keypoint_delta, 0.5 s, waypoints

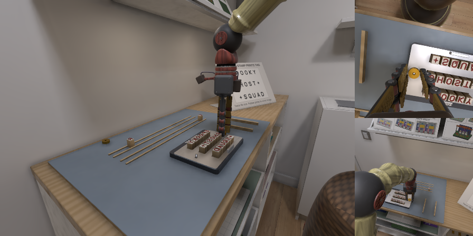R 149 210 522, 1 100 0, -39 0 -92, 28. Camera 261, -1 31 95, 100 3 0

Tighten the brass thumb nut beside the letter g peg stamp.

R500499498458500495544500511
